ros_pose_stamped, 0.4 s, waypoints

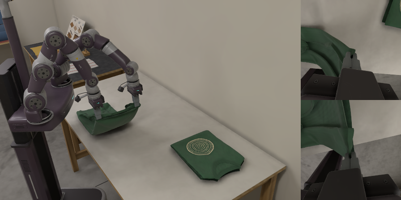R 327 -83 263, 1 0 -100, 52 -85 1, 5. L 526 42 260, 4 -1 -100, 52 -85 3, 5. Base. Camera 719 -1435 1137, -7 86 -50, 100 4 -6
right_pose: {position: {x: 0.3269, y: -0.0832, z: 0.2635}, orientation: {x: 0.963, y: 0.271, z: 0.005, w: 0.002}}
right_gripper: {position: 0.0052}
left_pose: {position: {x: 0.5258, y: 0.0422, z: 0.2602}, orientation: {x: 0.963, y: 0.270, z: 0.019, w: 0.011}}
left_gripper: {position: 0.0048}
base: {forward: 0.0000, left: 0.0000, turn_left: 0.000}

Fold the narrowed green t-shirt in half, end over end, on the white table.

right_pose: {position: {x: 0.3270, y: -0.0821, z: 0.2676}, orientation: {x: 0.963, y: 0.271, z: 0.003, w: 0.002}}
right_gripper: {position: 0.0026}
left_pose: {position: {x: 0.5263, y: 0.0435, z: 0.2656}, orientation: {x: 0.963, y: 0.270, z: 0.018, w: 0.010}}
left_gripper: {position: 0.0025}
